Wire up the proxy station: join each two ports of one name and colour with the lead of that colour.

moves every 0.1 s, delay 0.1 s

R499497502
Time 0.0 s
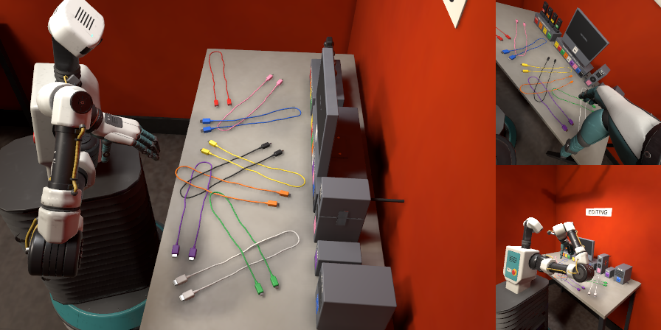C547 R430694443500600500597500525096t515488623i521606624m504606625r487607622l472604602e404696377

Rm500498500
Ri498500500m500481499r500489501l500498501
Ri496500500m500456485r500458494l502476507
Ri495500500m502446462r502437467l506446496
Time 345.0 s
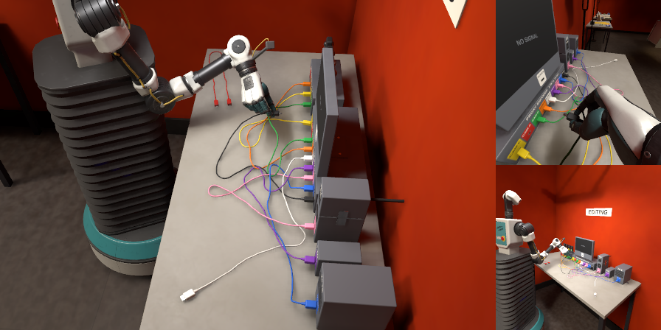C547 R521736530555583491484500401003t516533624i516559625m507545563r490543556l479542551e428733547

B488467506
B486463507
B485460508
B485458508
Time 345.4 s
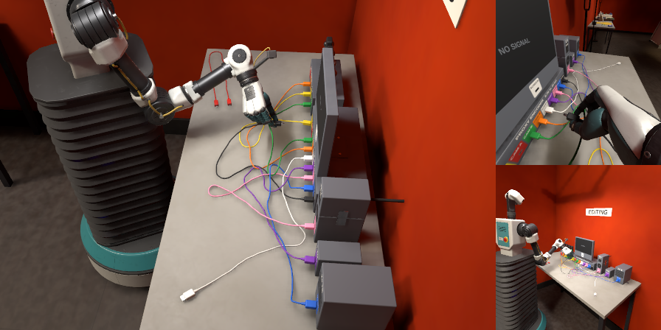C547 R522736517555583492486500401003t516533624i516559625m507545563r490543556l479542551e429733533

B484456509
B484454509
B484453509
B483453509
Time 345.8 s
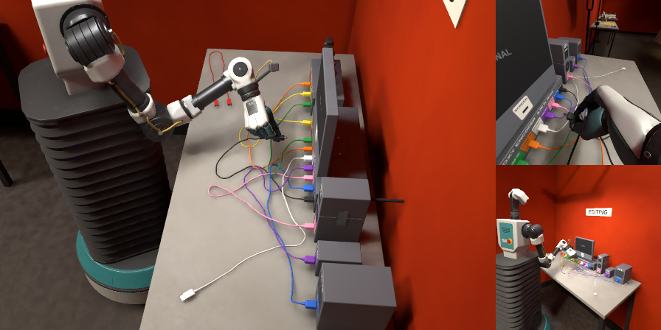C547 R524736500555583494488500401003t516533625i516559625m507545563r490543556l479542551e430733514

B483454509
B484457508
B486459508
B487462508
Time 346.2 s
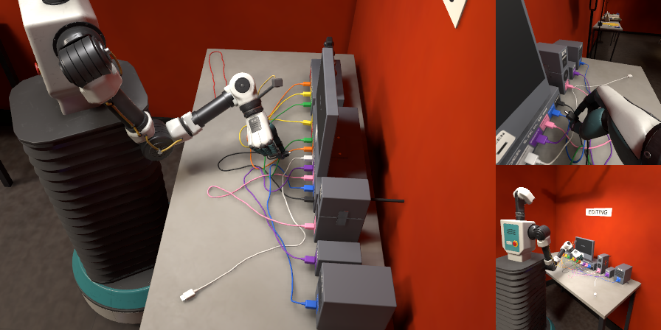C547 R526736482556583495491500400003t516533625i516559625m507545563r490543556l479542551e432733494

B488465507
B489469506
B490474505
B492479504
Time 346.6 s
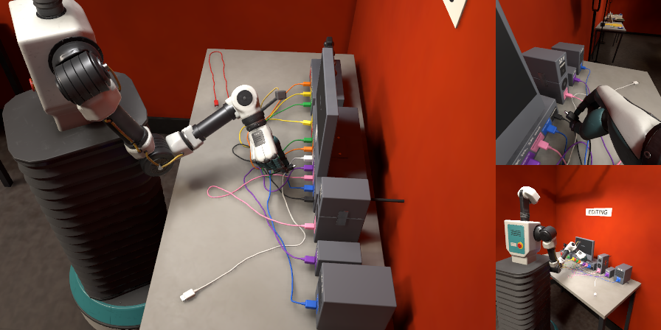C547 R528736470556583496493500400003t516533625i516559625m507545563r490543556l479542551e434733479

B494485503
B497490502
hold
B500499500
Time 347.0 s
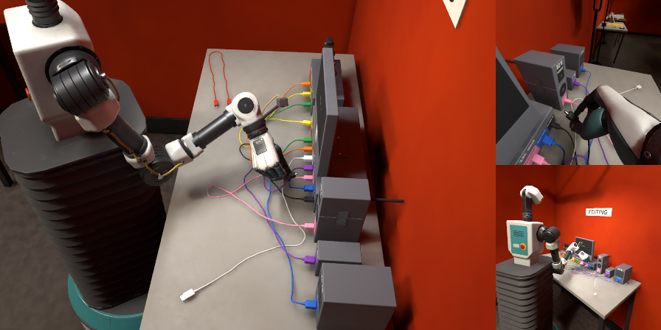C547 R528736463556583497494500400003t516533625i516559625m507545563r490543556l479542551e435733472

B499500500
B499498500
B499497501
B498496501
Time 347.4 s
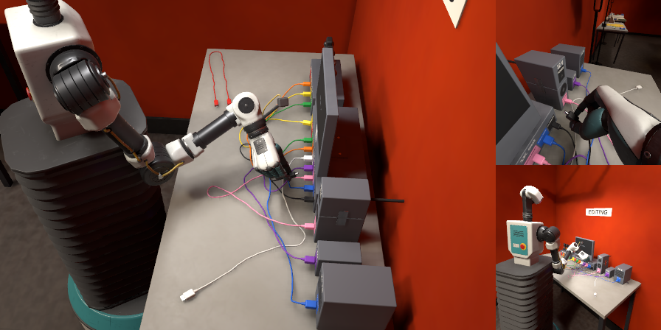C547 R529736464556583497494500400003t516533625i516559625m507545563r490543556l479542551e435733471

B498495501
B498494501
B498494501
B498493501
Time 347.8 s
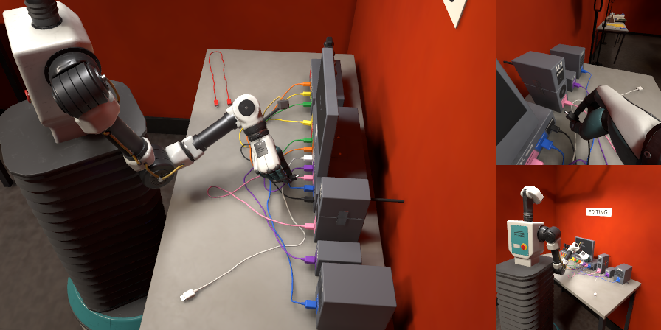C547 R529736461556583497494500400003t516533625i516559625m507545563r490543556l479542551e435733469

B498493501
Ri501494499l500499501 B497492502
B496492502
B496491502
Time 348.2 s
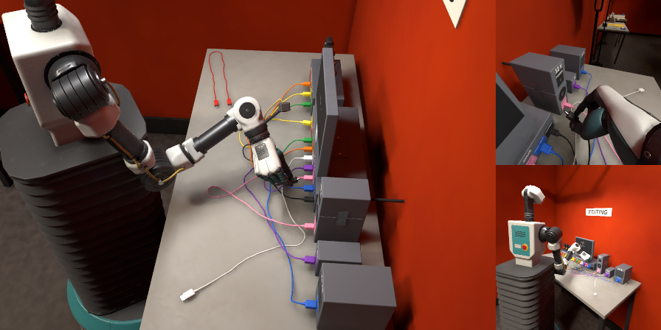C547 R530736459556583497495500400003t516533625i516559625m507545563r490543556l478542551e436733466

B497490502
Rt501508498i501492498 B497490502
B497490502
B496490502
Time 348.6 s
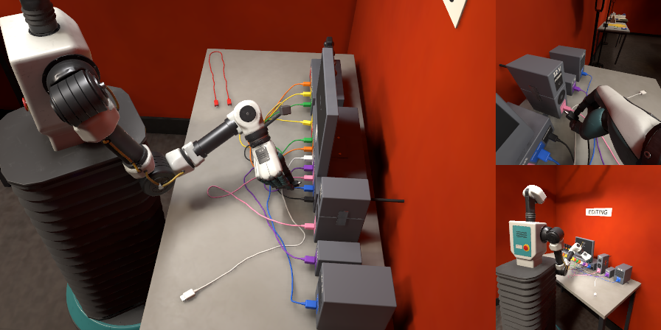C547 R530736455556583498495500400003t516534624i516560626m507545563r490543556l478541552e436733462

B496490502
B496490502
B496490502
B496490502
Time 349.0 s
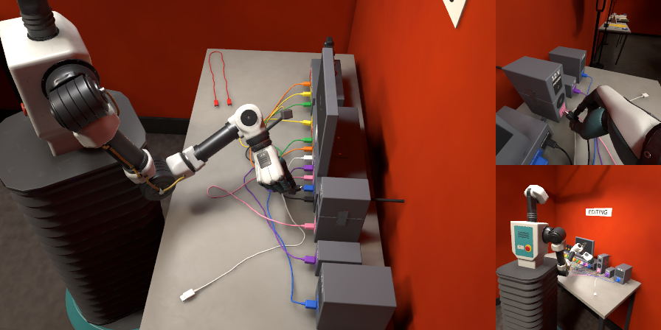C547 R531736451556583498496500400003t517534625i516560626m507545563r490543556l478541552e437733458

B497491502
B497491501
B497491501
B497491502
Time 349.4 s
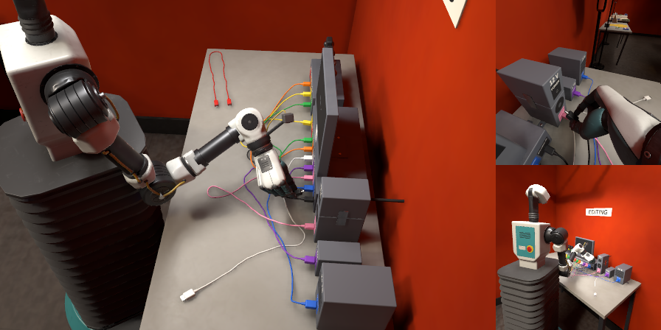C547 R532736448556583498496500400003t517534625i516560626m507545563r490543556l478541552e437733454

B497492502
B497493501
B497493501
B498494501
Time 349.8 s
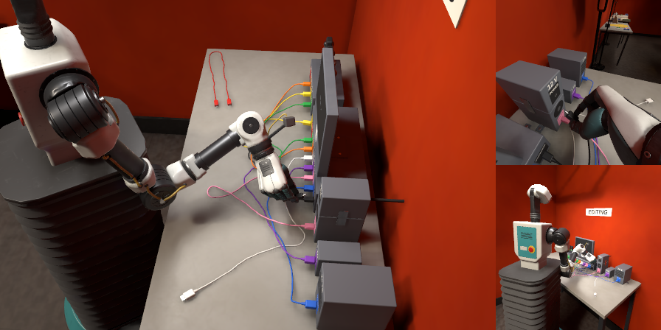C547 R532736444556583498497500400003t517534625i516560626m507545563r490543556l478541552e438733450

B498495501
B498495501
B499496501
B499497501
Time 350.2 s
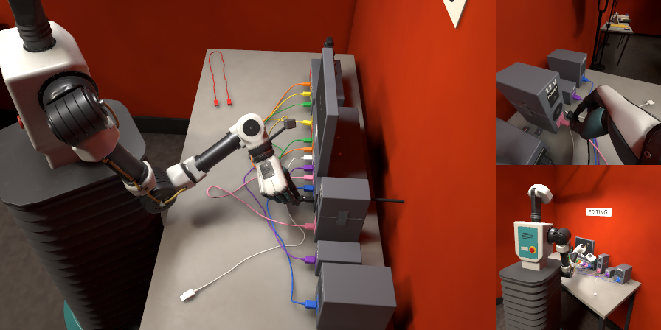C547 R533736443556583499497500400003t517534625i516560626m507545563r490543556l478541552e438733448

hold
hold
hold
hold
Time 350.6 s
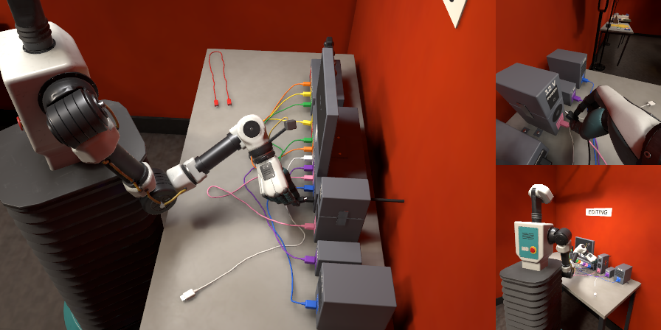C547 R533736442556583499497500400003t517534625i516560626m507545563r490543556l478541552e438733447

hold
hold
hold
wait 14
R492490503500501500500
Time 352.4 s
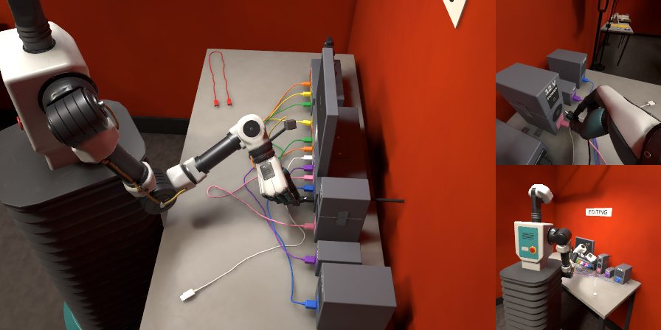C547 R533736442556583499497500400003t517534625i516560626m507545563r490543556l478541552e439733447

R488483505
R496484506500502500500t500507498i501491497
R508491504
R513496501
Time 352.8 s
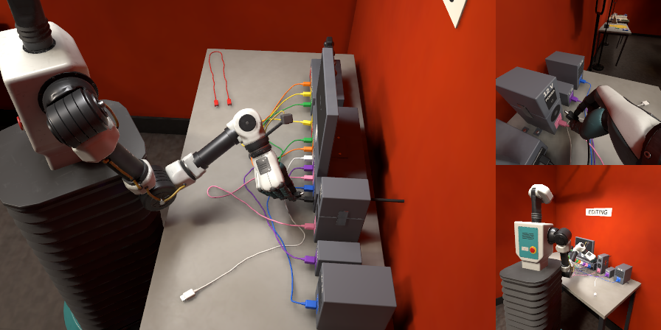C547 R530732443556583498496500400003t517534625i516560626m507545563r490543556l478541552e439732450

R510498500
R505499500
hold
hold
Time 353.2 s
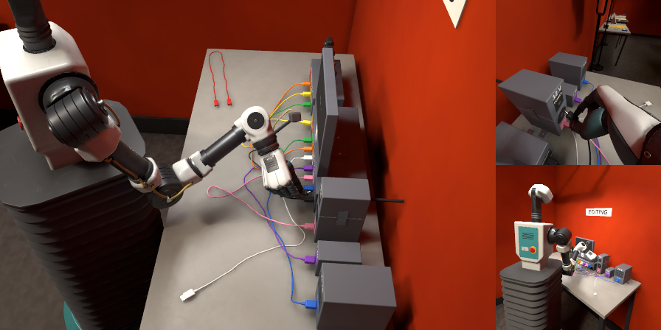C547 R535731444555583497495500400003t517533625i516559626m507545563r490543556l478541552e443731450

hold
hold
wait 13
R501499495500499499500
R504500491
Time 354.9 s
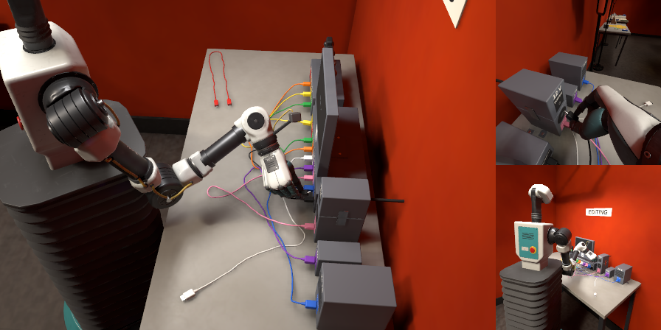C547 R535732444556583497495500400003t517533625i516559626m507545563r490543556l478541552e443731450

R506501489500498500500
R505501491
R504500494500498500500
R503499497
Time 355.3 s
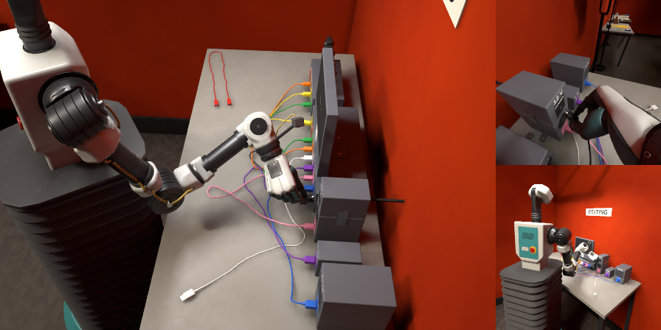C547 R537733440556583499497500400003t517533625i516559626m507545563r490543556l478541552e444731445

hold
hold
Rt499508498
hold
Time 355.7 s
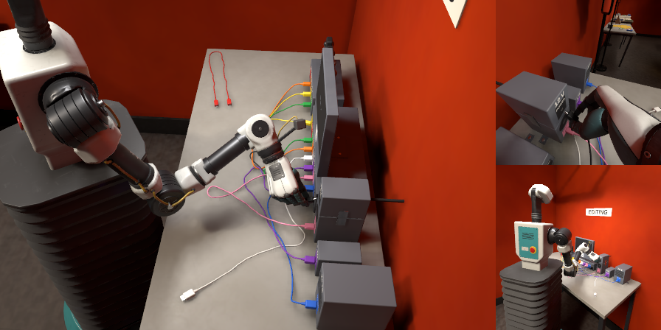C547 R538733439556583499498500400003t517533625i516559626m507545563r490543556l478541552e445731444

R499498500
hold
hold
R500498500
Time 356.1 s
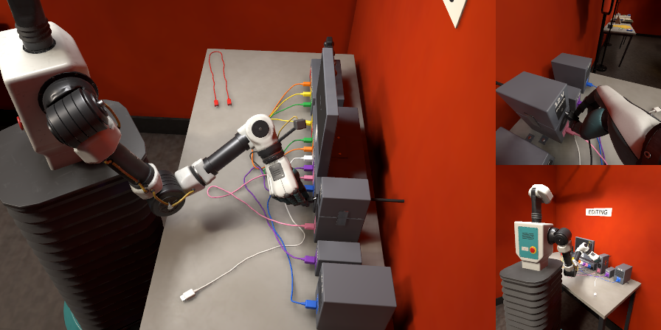C547 R539733439556583499498500400003t516533625i516559626m507545563r490543556l478541552e445731444

R502498500
R503497500
R502497500
R502497500
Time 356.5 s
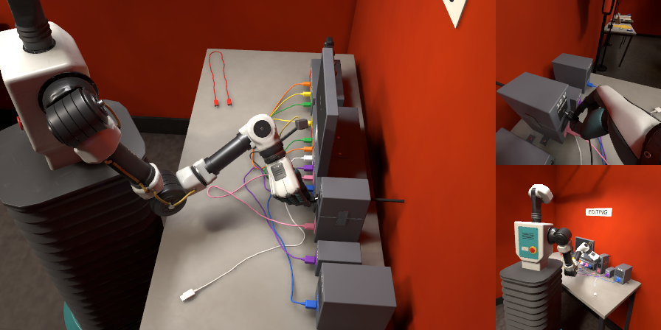C547 R540733438556583499498500400003t516533625i516559626m507545563r490543556l478541552e446731443

R501497499
hold
R500497500
hold
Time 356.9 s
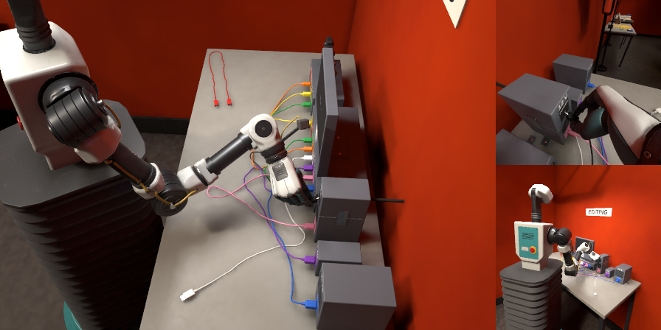C547 R540732438556583499498500400003t515533625i516559626m507545563r490543556l478541552e446730443

hold
Rt502510497i501491497
Rt503513496i502488496l500501499
R499498500t503515495i502487495
R499499499t503516495i503485494m500500499
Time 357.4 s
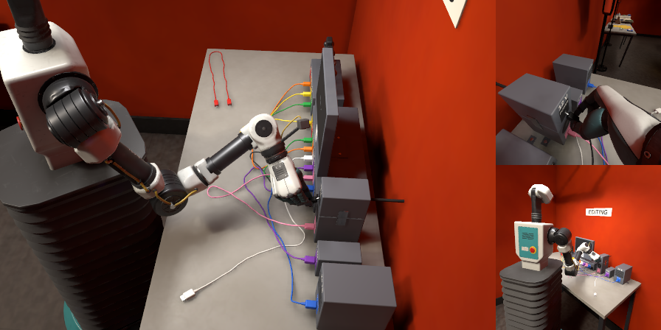C547 R541732438556583499498500400003t515534624i516559625m507545563r490543556l478542551e447730443

R500499498t503517494i503483493
R501498499i503484494
hold
hold
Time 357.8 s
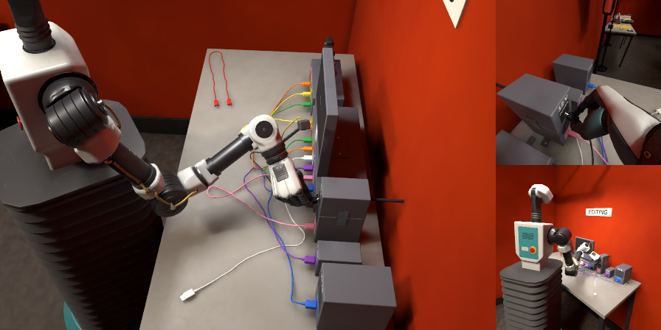C547 R541732438556583499498500400002t515534624i516558625m507545562r490543556l478542551e447730442

R500496500
R499495500t504515495i502486495
R499494501t504514495
R499494501t504513496i501487496
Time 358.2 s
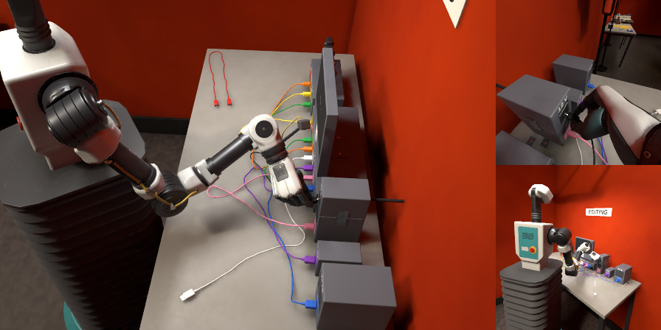C547 R541732437556583499498500400002t515534624i516559625m507545562r490543556l478542551e447730442

R500493501i501488496
R500493500
R500492500t505512497i502488496
R500493500
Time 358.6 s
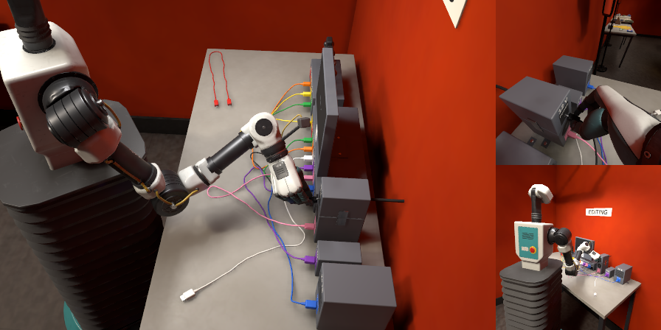C547 R541730437556583499499500400003t515534624i516559626m507545562r490543556l478542551e448730443

R501493501i502489496
R501494501
hold
R500497500
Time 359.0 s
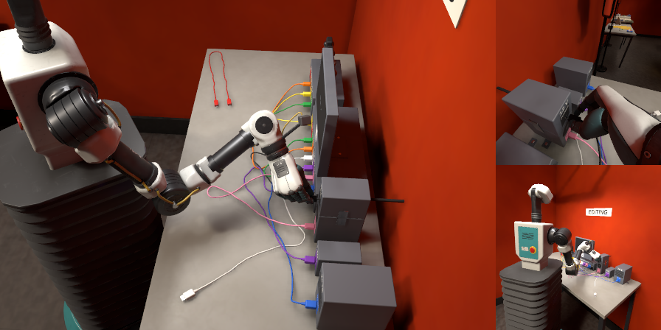C547 R541728437556583499498500400003t517534625i516559625m507545562r490543556l478542551e448729443

Rt501512496
hold
hold
R501498502
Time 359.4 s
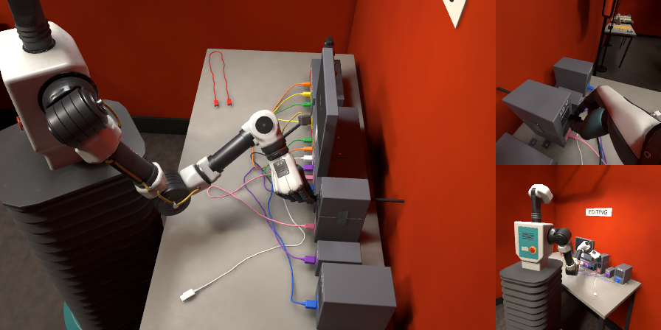C547 R541728437556583499499500400003t516534625i516559625m507545562r490543556l478542551e449729443

R502499503501501499500t503519493i503483493m500500501l501499501
R503499504502503498500t504527488i505475488
R505499504502504498500i505474488
R504499503502503498500t504527489i505473488
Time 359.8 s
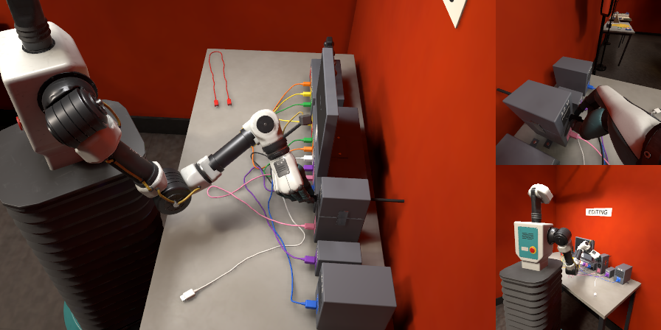C547 R542728438557582499496502400001t516535624i516559625m507545563r490543556l478541552e449729443

Rt504526489i505473488l500501499
Ri505473487
hold
hold
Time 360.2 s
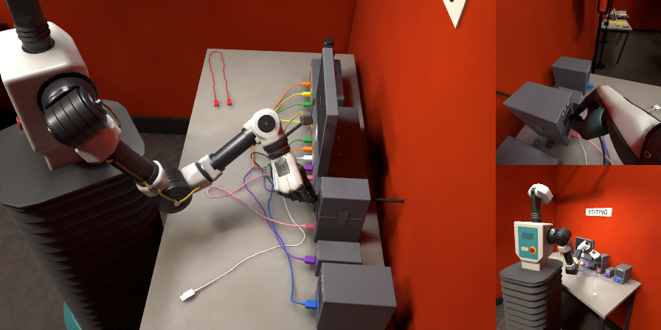C547 R542728438558582499494503400001t516536624i516559625m507545563r490543556l478542551e450729444

R505500504501501499500t505529487i506470485m500500499
R507500505502503498500i506469484
R508500506503504497500
R509500505503503497500i506470485
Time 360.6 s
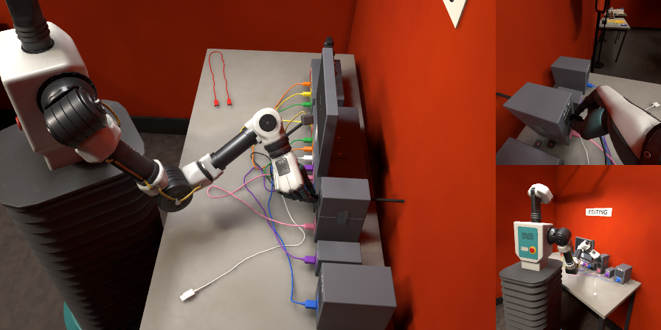C547 R542728438559581498490505401001t516536624i516559625m507545562r490543556l478542551e450728445

R509501505
R508501504501500499500
Rt504529486i506468484
hold
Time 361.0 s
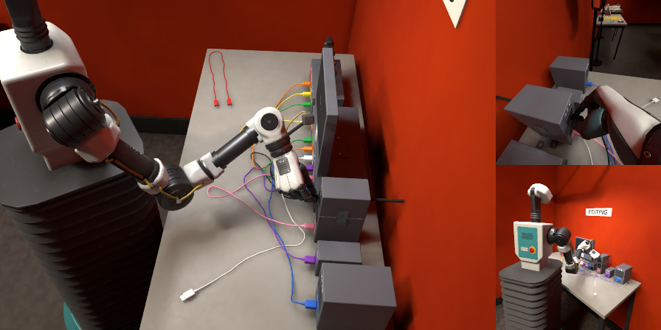C547 R543728439560580498487507401001t514537624i515560626m507545562r490543556l478542551e451727445

hold
hold
hold
R506501504501499500500t508530486i507466483
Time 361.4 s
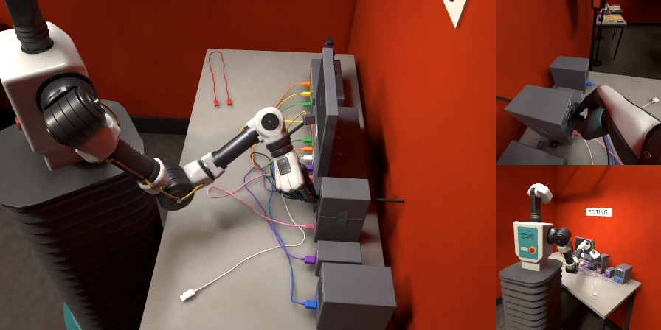C547 R543728439560580498487507401000t512538623i516561626m507545562r490543556l478542551e452727445

Rt509531485i507465482
R508502505502500499500i507464481
R509502505502501498500t509531484
R509502505t508531484
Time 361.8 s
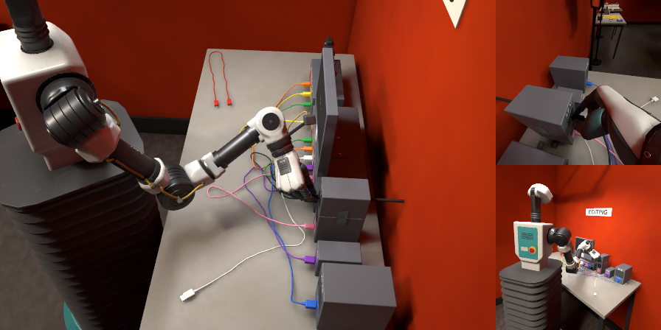C547 R544728439560580498486508401000t511538623i515561626m507545562r490543556l478542551e452727446

hold
hold
hold
R507502504
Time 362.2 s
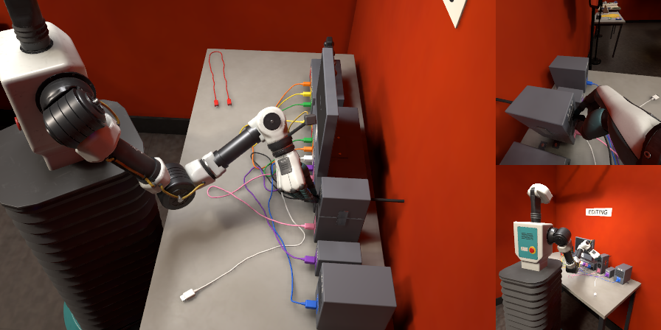C547 R545728439561579497485508401000t510539622i516562626m507545562r490543556l478542551e453727446

hold
hold
R503501501t507523490i505471487
R501501499t502508497i501490497
R501500499t500499500i500501500
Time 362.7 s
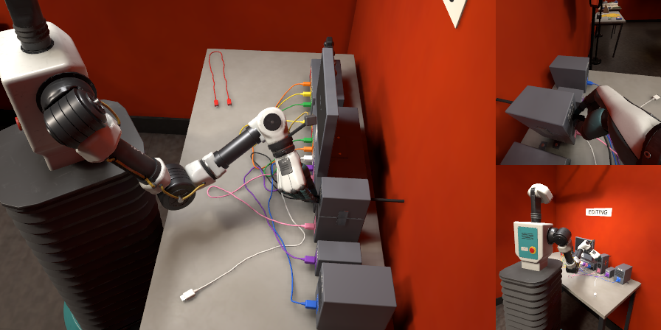C547 R545728439561579498486509401000t510538623i516561626m507545562r490543556l478542551e452727446

R500500500t500498500i500504500
R499499500t501496500i500505500
R495497500t504491501i500507500m500499505r500498503l500498503
R486493500t505490501i500505499m500498507r500499503l500499503
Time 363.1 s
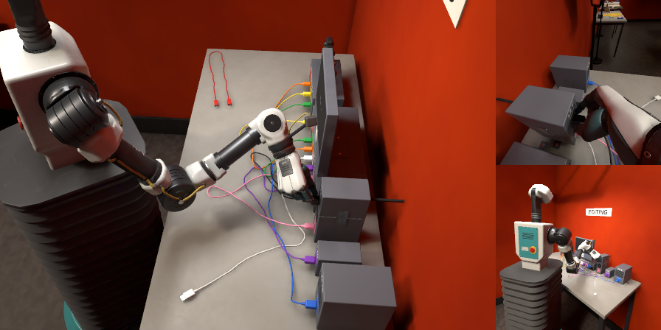C547 R545728438561579499486509401006t510534623i515566626m507545562r490543556l478542551e452727445

R478491500500499501500t504494501i500501499m499498508r500498507l501498506
R480495499500494503500t502498501m499500506r500500504l500499504
R488500497500487506500i500498501m499501505r500500504l500500503
R492506495500480509500m500500502r500500502l500500502
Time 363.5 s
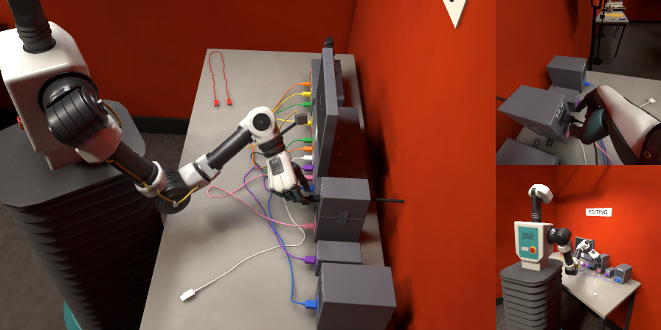C547 R538727438559581502491509401014t514526624i515569625m506543572r490541563l478540557e448729444

R492509495499476510500t501500500m500501502
R491510496498472510500r500500502
R490509497498471510500i499500499r500499501l501500501
R489508499497470510500r500499501
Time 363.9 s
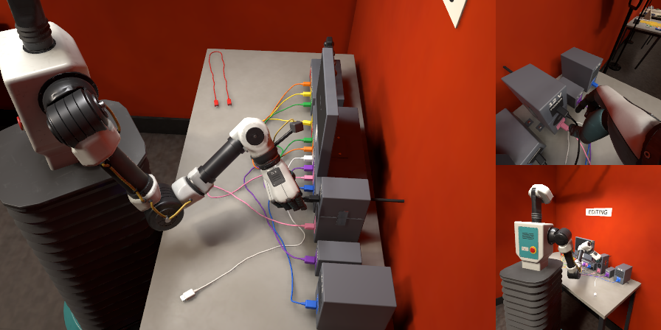C547 R535731436543588519525508404014t515526624i516567626m506544574r490541565l478540558e445732433

R489507501496470509500
R489506503496469509500l500499501
R489505503496470508500
R489504504496470508500t499500500
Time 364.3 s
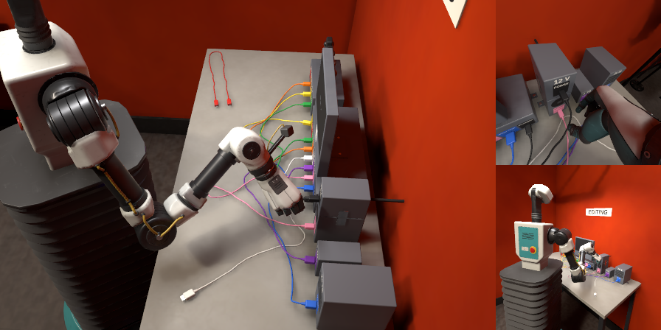C547 R530735437521594528562510422014t516526624i515567625m506544574r490540566l479539560e442732418

R489503504496470508500
R490502504496470509500
R490503503497471510500
R491502501497471511500
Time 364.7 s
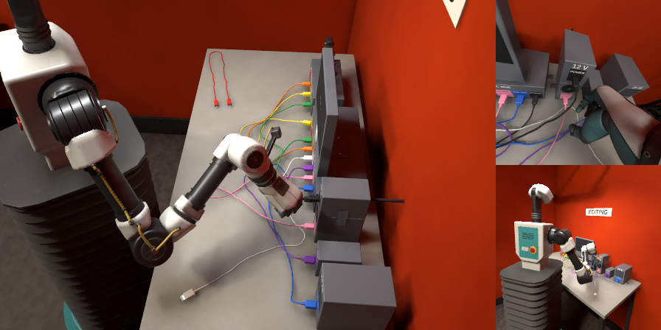C547 R525737438498596526587515453014t515526624i515567625m506544574r490540566l479539560e442727404

R491502499497472511500
R494500499498482508500
hold
hold
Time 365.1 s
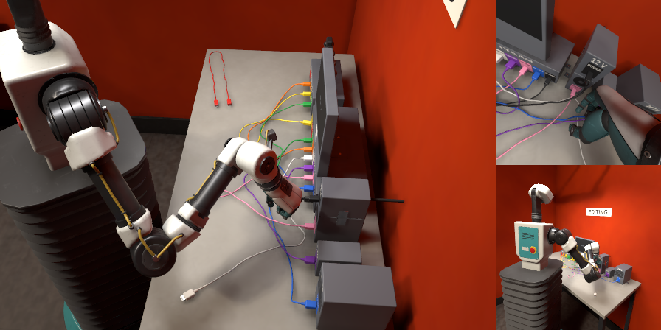C547 R521738437478596519595526482014t515526624i515567625m506544574r490540566l479539560e446720392

hold
hold
R500499501
R500500502
hold
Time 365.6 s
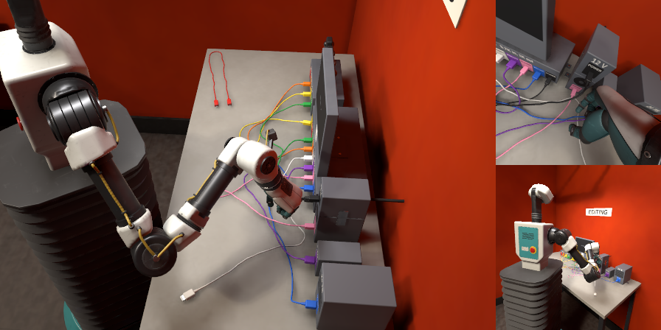C547 R521738437478596520595526481014t515526624i515567625m506544574r490540566l479539560e447719392

hold
R500498501
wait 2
R496499497500489505500
R493499493500478511500
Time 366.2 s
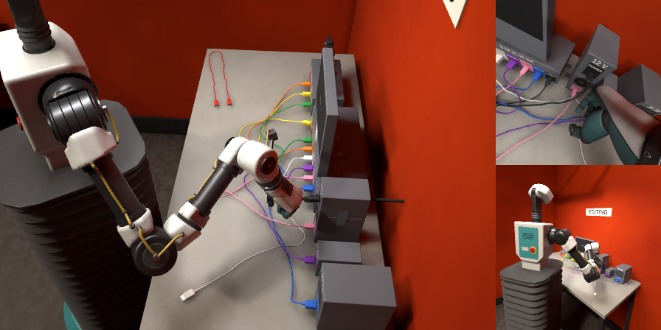C547 R522738438478596520595526481014t515526624i515567625m506544574r490540566l479539560e447720393

R491499489500473515500
R489499489501472515500
R487499489502472514500
R484499488504471513500
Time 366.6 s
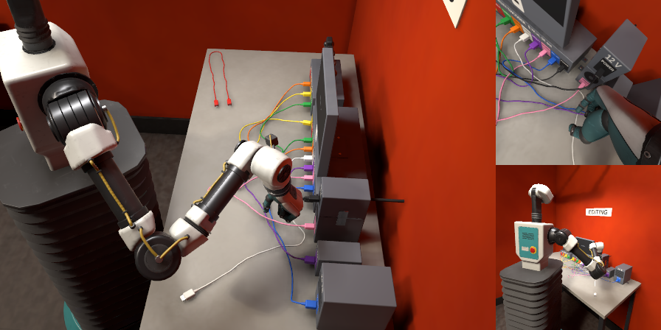C547 R518738433456590509590542513014t515526624i515567625m506544574r490540566l479539560e452709383

R482501488505471512500
R480504488506471510500
R479507488507471509500
R478508486508471508500
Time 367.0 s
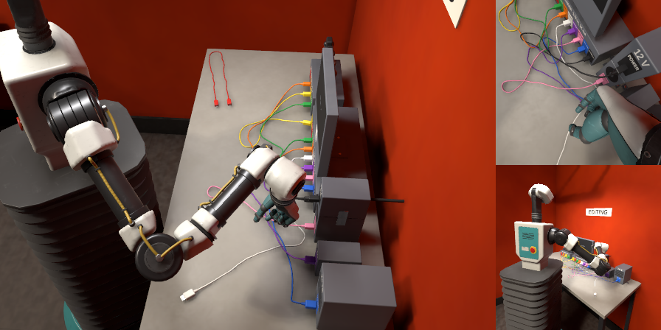C547 R510739428442581493568554549014t515526624i515567625m506544574r490540566l479539560e454702378

R477509485509471507500
R476510484509471507500
R476511483510472506500
R475511480511472506500
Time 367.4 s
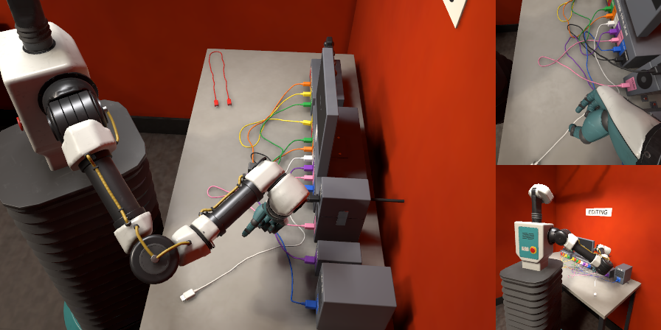C547 R501743421440576477536551578014t515526624i515567625m506544574r490540566l479539560e453698374

R475511478512472506500
R475511476512472506500
R475510474513474506500
R475509472515474506500
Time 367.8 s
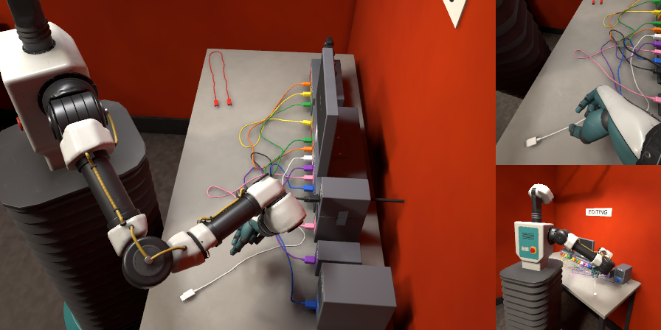C547 R491749412444576467499539592014t515526624i515567625m506544574r490540566l479539560e450695370

R476507473516476506500
R477506474516478505500
R481504477514481504500
R484503481513484504500
